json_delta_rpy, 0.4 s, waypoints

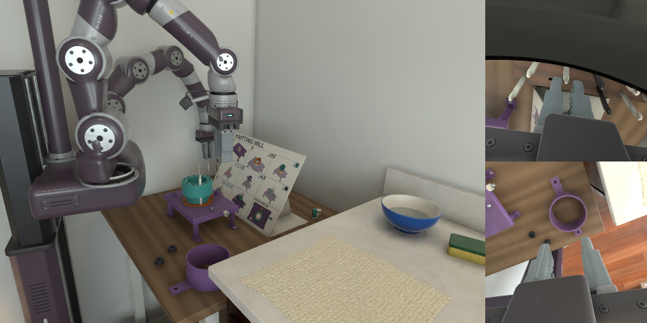R 329 -233 353, 0 0 -100, 1 -100 0, 36. L 462 398 146, 0 0 -100, 97 24 0, 13. Base. Camera 84 -978 599, 35 88 -32, 93 -37 1

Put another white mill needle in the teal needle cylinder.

{"right": {"position": {"x": 0.1, "y": -0.2, "z": -0.1}}, "left": {"position": {"x": 1.0, "y": -1.5, "z": -9.4}, "rotation": {"roll": 0.2, "pitch": -0.1, "yaw": 0.0}, "grip": 0.18}, "base": {"forward": 0.2, "left": 0.1, "turn_left": 0.0}}
